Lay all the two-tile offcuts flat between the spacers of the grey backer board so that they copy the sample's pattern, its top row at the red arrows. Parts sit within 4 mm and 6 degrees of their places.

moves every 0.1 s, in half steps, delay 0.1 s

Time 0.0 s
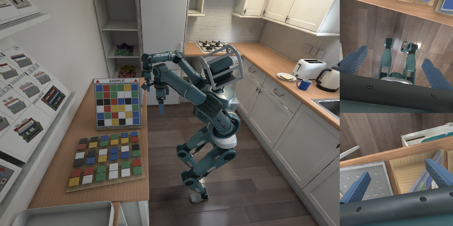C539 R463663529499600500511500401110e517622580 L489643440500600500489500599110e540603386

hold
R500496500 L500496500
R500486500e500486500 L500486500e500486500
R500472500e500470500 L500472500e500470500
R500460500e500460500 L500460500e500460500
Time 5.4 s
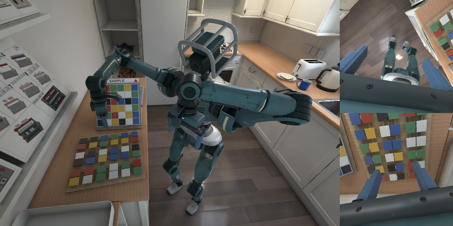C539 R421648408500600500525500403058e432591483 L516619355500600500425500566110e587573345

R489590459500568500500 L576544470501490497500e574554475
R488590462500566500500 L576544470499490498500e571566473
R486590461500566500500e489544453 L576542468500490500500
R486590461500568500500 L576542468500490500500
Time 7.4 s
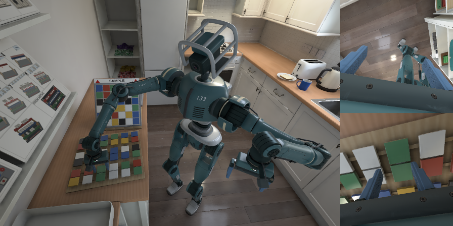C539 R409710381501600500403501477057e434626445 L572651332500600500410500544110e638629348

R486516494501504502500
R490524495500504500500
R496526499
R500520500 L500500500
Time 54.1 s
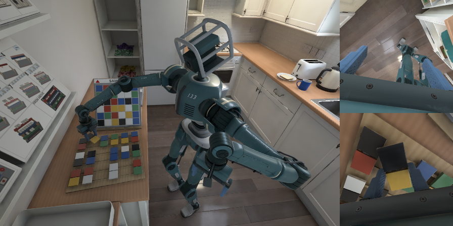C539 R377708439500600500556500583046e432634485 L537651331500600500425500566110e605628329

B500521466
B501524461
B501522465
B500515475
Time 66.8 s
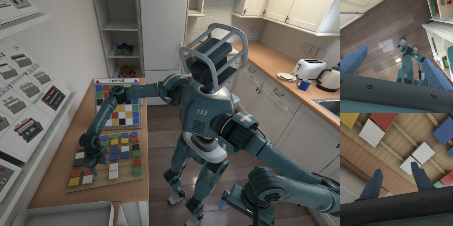C539 R413697374500600500540500592057e431629445 L556651301500600500417500555110e624628308

hold
hold
R490506501500514500500
R480512502500530500500
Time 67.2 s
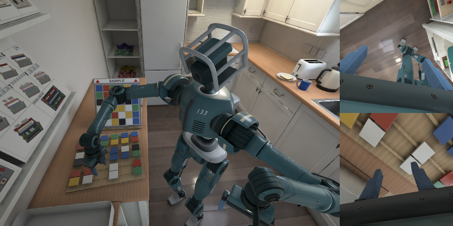C539 R413697374500600500540500592057e431629445 L557651301500600500417500555110e624628308

R468522504500548500500
R456530507500562500500
R442538510500566500500
R433540508500566500500
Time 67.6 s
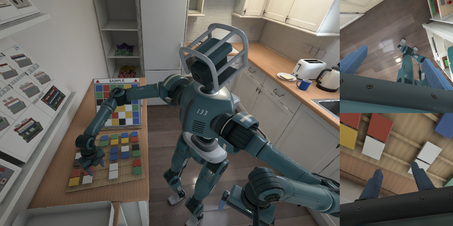C539 R407701374500600500568500573057e431632444 L557651301500600500417500555110e624628308

R440540508502564499500
R452534507502558499500
R466522504501544502500
R478512503501528502500
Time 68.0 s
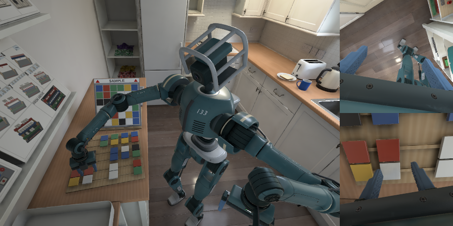C539 R394709376501600500594499534057e434638437 L557651301500600500417500555110e624628308

R488506502501514502500
hold
hold
hold
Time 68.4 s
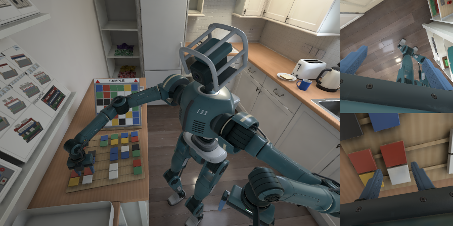C539 R391711376500600500598500522057e435639435 L557651301500600500417500555110e624628308

hold
R502514499
R502528499498500501500
R502528499
R502516499
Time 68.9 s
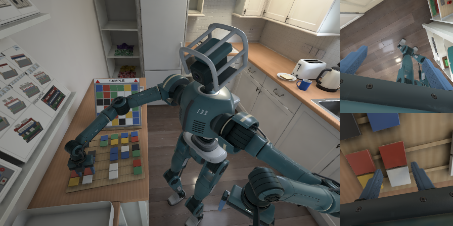C539 R391714376500600500598500522057e435640434 L557651301500600500417500555110e624628308

hold
hold
R500500500500500500481
hold
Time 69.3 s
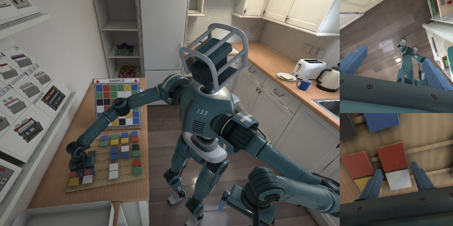C539 R391716376500600500598500522057e435641434 L557651301500600500417500555110e624628308

hold
hold
hold
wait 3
R500488500
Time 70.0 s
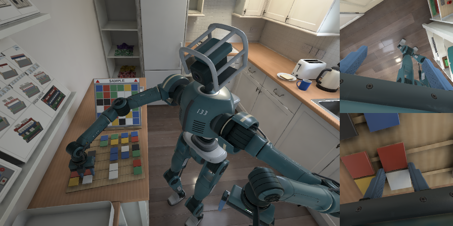C539 R391716376500600499598500522046e435641434 L557651301500600500417500555110e624628308

R503476497500496500500
R518468484500480500500
R537468472500462500500
R554464458499444498500
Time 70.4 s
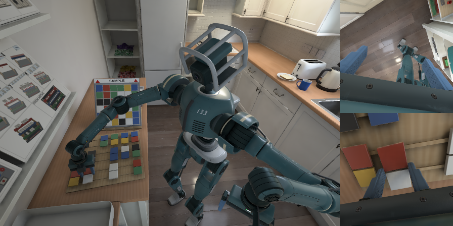C539 R394711374500600500595501531046e435639435 L557651301500600500417500555110e624628308

R561462454499436498500
R551468461500448500500
R532480475500468500500
R515492489499484498500
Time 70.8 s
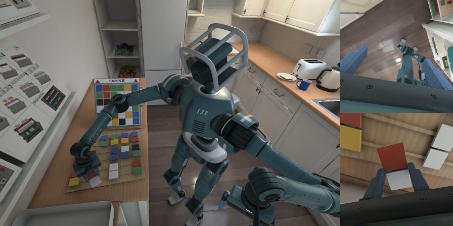C539 R405704366500600500575500566046e434635434 L557651301500600500417500555110e624628308

R505498496
hold
hold
B497498499
B491495497
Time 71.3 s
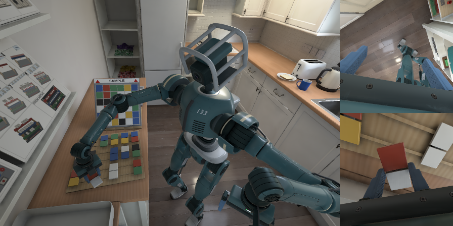C539 R406703365500600500572500569046e435635433 L557651301500600500417500555110e624628308

B481489495
B470484492
B461479489
B454475487
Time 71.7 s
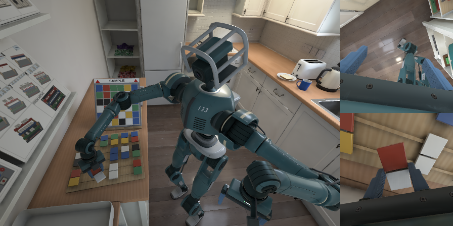C539 R409704374501600500573499568046e438635442 L558651308500600500417500556110e626628315

B448472486
B444470485
B442469484
B443469484
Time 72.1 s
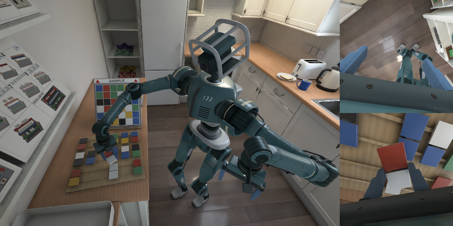C539 R418704403501600500576500565046e450635469 L564651331500600500420500560110e632628334

B445470485
B448472486
B454475487
B461479489
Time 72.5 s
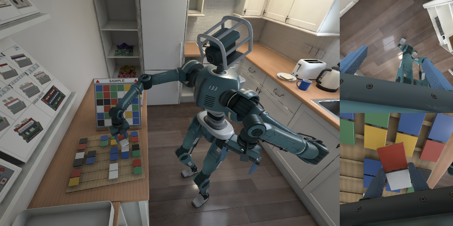C539 R429703434500600500579500561046e464635499 L572651355500600500423500563110e640628355

B470483491
B479488494
B490494497
hold
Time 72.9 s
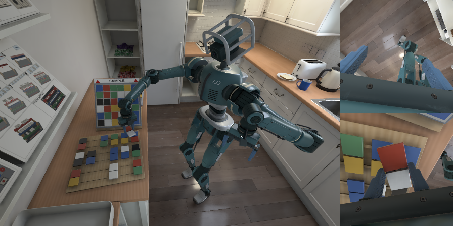C539 R436703452500600500581500559046e473635516 L577651369500600500425500566110e644628367

hold
hold
hold
hold
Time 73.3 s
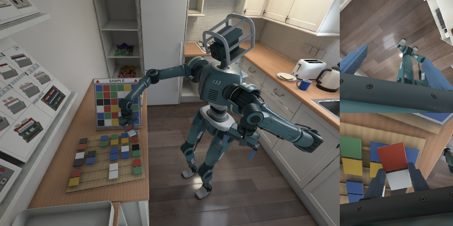C539 R436704452500600500581500559046e473635516 L577651369500600500425500566110e645628367

hold
R498498501
R493488504500492500500
R485472511500484500500
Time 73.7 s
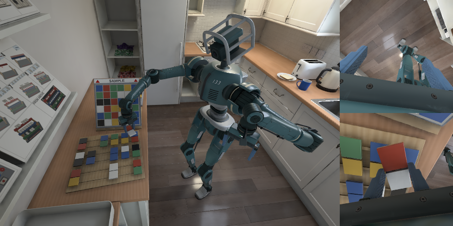C539 R436703453500600500581500559046e473635516 L577651369500600500425500566110e645628368

R474454519500474500500
R465438528500466500500
R456422541500456500500
R455410550498448501500
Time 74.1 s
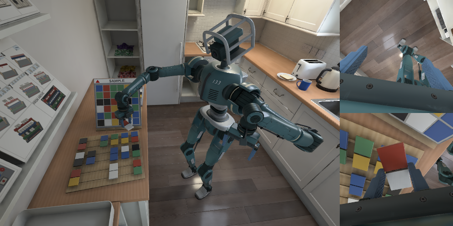C539 R430692458500600500566500575046e472630518 L577651369500600500425500566110e645628368

R459406557498444501500
R463406562500442500500
R467408569500442500500
R472410572500444500500
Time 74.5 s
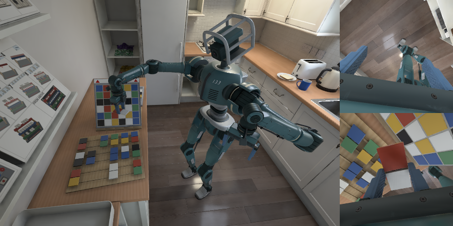C539 R421672470500600500529500596046e471621526 L577651370500600500425500566110e645628368

R476412577500444500500
R480412577500444500500
R483414581500444500500
R487418584500444500500
